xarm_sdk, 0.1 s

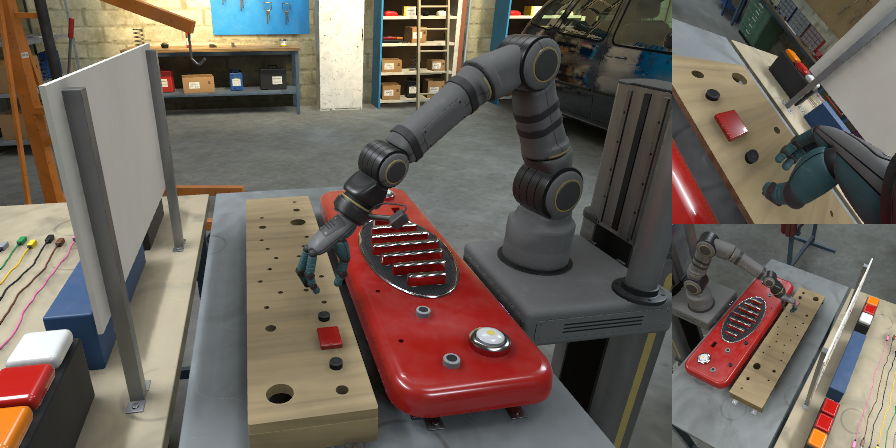R 525 147 953, -1 0 -100, 98 22 -1, 27, tips 13 19 104, 18 59 106, 4 59 106. Base. Camera 623 846 1374, -15 -90 -41, -99 16 0
arm.set_servo_cartesian([525.2, 147.1, 952.9, -179.4, 0.1, 102.6])
arm.set_gripper_position(285)
arm.move_thumb(12.8, 19.2, 104.2)
arm.move_index(18.0, 58.7, 105.7)
arm.move_middle(3.5, 59.0, 105.7)
base.move(0.0, 0.0, 0.0)

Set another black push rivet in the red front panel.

arm.set_servo_cartesian([532.7, 179.7, 939.1, -180.0, 0.0, 102.8])
arm.set_gripper_position(287)
arm.move_thumb(13.0, 19.1, 104.1)
arm.move_index(18.0, 58.8, 105.7)
arm.move_middle(3.6, 59.1, 105.6)
